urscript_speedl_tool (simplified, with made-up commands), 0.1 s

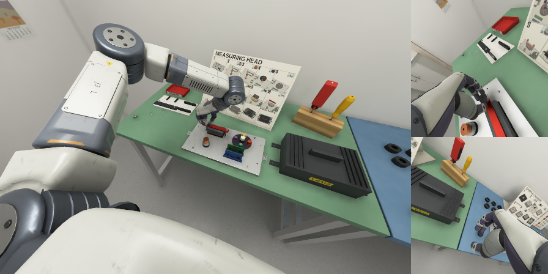R 554 320 62, 0 100 0, 57 0 82, 28, tips 15 26 125, 24 68 125, 7 68 125, -10 40 66, -21 40 60. L 4 436 469, -1 100 0, 91 0 -42, 13, tips 16 -32 124, 24 -64 125, 6 -57 125, -10 -40 60, -21 -39 54. Base. Head 23 49. Camera 508, 0 75 66, 100 0 0

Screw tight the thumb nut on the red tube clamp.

right: speedl(in_tool([0.000, 0.000, 0.000, 0.00, 0.00, 0.00]), a=5)
right: rq_move(182)
right: set_thumb([0.000, 0.000, 0.000])
right: set_index([0.000, 0.000, 0.000])
right: set_middle([0.000, 0.000, 0.000])
right: set_ring([0.000, 0.000, 0.000])
right: set_little([0.000, 0.000, 0.000])
left: speedl(in_tool([-0.002, -0.007, 0.000, 0.01, 0.00, 1.29]), a=5)
left: rq_move(255)
left: set_thumb([0.000, 0.000, 0.000])
left: set_index([0.000, 0.000, 0.000])
left: set_middle([0.000, 0.000, 0.000])
left: set_ring([0.000, 0.000, 0.000])
left: set_little([0.000, 0.000, 0.000])
set_base([0.000, 0.000, 0.00])
set_head([0.00, 0.00])
